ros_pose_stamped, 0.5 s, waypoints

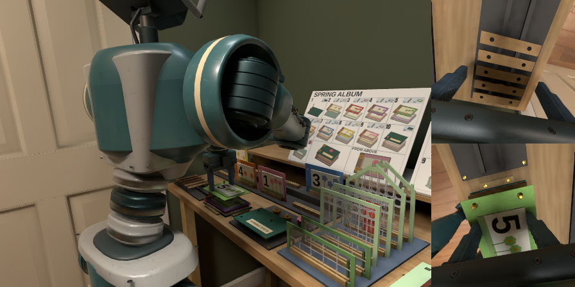R 357 155 65, 0 0 -100, 97 -24 0, 71. L 417 382 62, 0 0 -100, -97 24 0, 110. Base. Camera -300 -516 409, 68 71 -20, 71 -70 -7
right_pose: {position: {x: 0.3570, y: 0.1549, z: 0.0651}, orientation: {x: -0.787, y: -0.617, z: -0.003, w: 0.001}}
right_gripper: {position: 0.0708}
left_pose: {position: {x: 0.4172, y: 0.3823, z: 0.0619}, orientation: {x: -0.615, y: 0.789, z: -0.001, w: 0.000}}
left_gripper: {position: 0.1100}
base: {forward: 0.0000, left: 0.0000, turn_left: 0.000}

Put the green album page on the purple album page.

right_pose: {position: {x: 0.3570, y: 0.1546, z: 0.0330}, orientation: {x: -0.787, y: -0.617, z: -0.003, w: 0.000}}
right_gripper: {position: 0.0609}
left_pose: {position: {x: 0.4170, y: 0.3824, z: 0.0622}, orientation: {x: -0.616, y: 0.788, z: 0.001, w: 0.000}}
base: {forward: -0.0006, left: 0.0000, turn_left: 0.000}
